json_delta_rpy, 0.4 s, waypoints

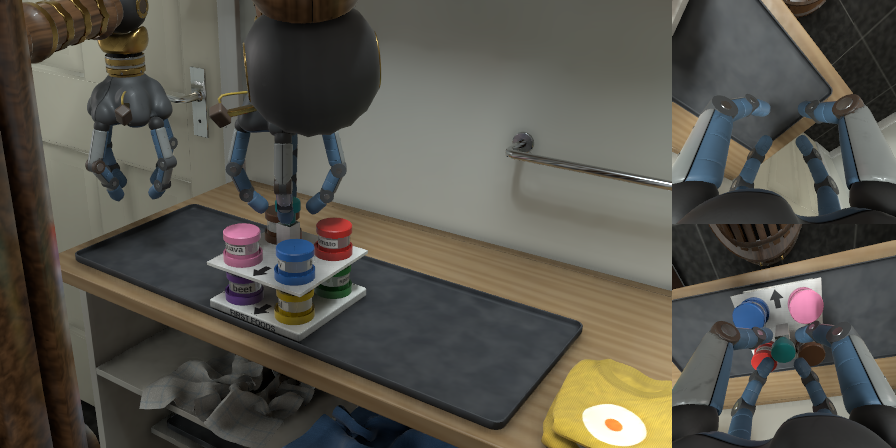R 511 35 165, 0 0 -100, 87 50 0, 52, tips 0 -35 179, 36 0 179, 0 36 178, -35 0 179. L 539 347 123, 0 0 -100, -100 8 0, 62, tips 0 41 179, 41 0 178, 0 -40 179, -40 0 178. Base. Camera -342 -539 571, 80 46 -39, 50 -86 1

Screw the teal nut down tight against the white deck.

{"right": {"position": {"x": -0.2, "y": 0.0, "z": 0.2}, "rotation": {"roll": 0.0, "pitch": 0.1, "yaw": 43.6}, "grip": 0.27, "thumb": {"thumb_x": 0.0, "thumb_y": -0.2, "thumb_z": 0.1}, "index": {"index_x": 0.4, "index_y": 0.0, "index_z": 0.1}, "middle": {"middle_x": 0.1, "middle_y": 0.5, "middle_z": 0.2}, "ring": {"ring_x": -0.1, "ring_y": 0.0, "ring_z": 0.0}}, "left": {"position": {"x": 0.2, "y": -0.2, "z": 0.0}, "thumb": {"thumb_x": 0.0, "thumb_y": 0.1, "thumb_z": 0.0}, "index": {"index_x": -0.7, "index_y": 0.0, "index_z": -0.1}, "middle": {"middle_x": 0.0, "middle_y": -0.1, "middle_z": 0.0}, "ring": {"ring_x": 0.5, "ring_y": 0.0, "ring_z": 0.1}}}
